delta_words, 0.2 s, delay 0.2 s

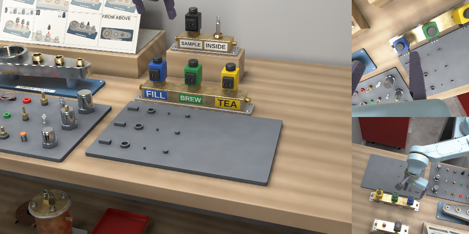R -21 283 964, 20 93 31, 84 0 -55, 71. Camera 496, -1 49 87, 100 3 0

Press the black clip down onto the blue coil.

R right 9 up 12 near 6 tipaway 0
